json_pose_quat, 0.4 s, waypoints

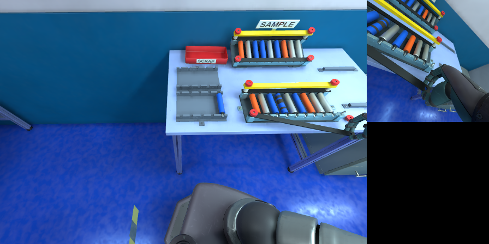R 491 -315 38, 0 0 -100, 99 12 0, 16, tips 15 32 124, 23 62 125, 5 63 125, -10 42 56, -22 42 51. Base. Camera 6 175 573, 50 18 -85, 34 -94 0
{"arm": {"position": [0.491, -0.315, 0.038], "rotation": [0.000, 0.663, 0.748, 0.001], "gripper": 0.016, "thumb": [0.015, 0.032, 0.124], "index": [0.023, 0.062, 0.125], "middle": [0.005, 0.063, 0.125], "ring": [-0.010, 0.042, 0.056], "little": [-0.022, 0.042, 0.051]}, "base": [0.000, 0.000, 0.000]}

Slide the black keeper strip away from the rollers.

{"arm": {"position": [0.491, -0.314, 0.038], "gripper": 0.029, "thumb": [0.015, 0.024, 0.124], "index": [0.023, 0.070, 0.125], "middle": [0.005, 0.070, 0.125], "ring": [-0.010, 0.041, 0.058], "little": [-0.022, 0.041, 0.052]}}
